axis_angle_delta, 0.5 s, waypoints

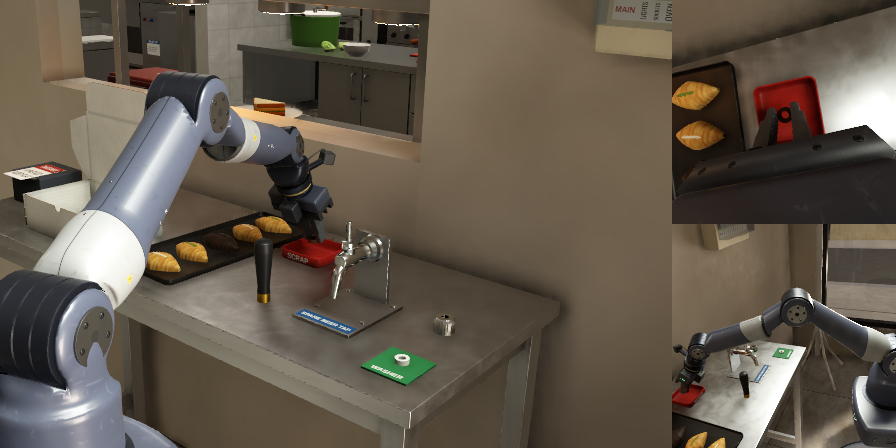R 794 70 49, 49 -5 -87, -12 -99 -1, 20. Base. Camera -499 -627 576, 85 42 -33, 46 -89 3

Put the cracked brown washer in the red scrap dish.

position: 0.0 0.0 -1.2; gripper: 1.3
base: 0.0 0.0 0.0
